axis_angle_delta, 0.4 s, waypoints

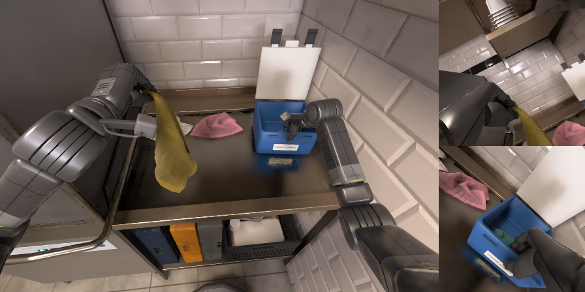R 592 -333 962, 0 0 -100, 100 -2 0, 8, tips 19 35 124, 21 59 126, 4 57 126, -13 56 120, -27 53 108. L 468 110 1251, 71 -24 -66, -68 -1 -73, 0, tips 15 -41 125, 22 -52 126, 3 -50 126, -12 -47 122, -28 -49 109. Base. Head -6 46. Camera 73 -8 1476, 69 -7 -72, -10 -100 0

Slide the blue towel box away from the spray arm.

right position: 0.0 0.0 0.0; rotation: -0.09 -0.08 -0.99 0.2; gripper: 3.5; thumb: -0.3 -1.4 0.0; index: 0.0 1.3 -0.1; middle: 0.0 1.5 -0.1; ring: 0.0 1.4 0.1; little: -0.1 1.7 0.1
left position: -0.1 0.0 0.0; rotation: -0.89 -0.43 -0.13 0.1; thumb: 0.5 -4.0 -2.1; index: -0.4 2.4 -1.2; middle: 0.2 1.1 -0.6; ring: 0.0 -0.1 0.0; little: 0.0 0.0 0.0
head: 0.9 0.1
